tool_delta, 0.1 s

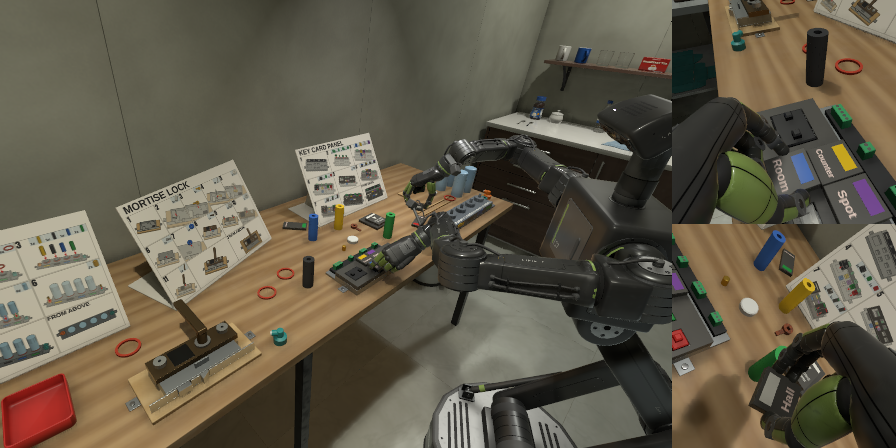R 320 542 1112, 1 100 -1, -97 1 25, 36, tips 15 23 124, 24 73 125, 6 74 125, -10 43 56, -22 42 51. L 172 647 899, -42 83 36, 71 6 70, 23, tips 17 -20 124, 15 -72 125, 6 -45 62, -10 -43 56, -22 -42 51. Base. Camera 703, 3 50 87, 100 -7 0

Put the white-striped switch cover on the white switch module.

R500500499500500500485t502519495i498490498m500490497r500500500l500500500 L498500503500500500485t500490498i502511498m500500500r500500500l500500500 B500500500
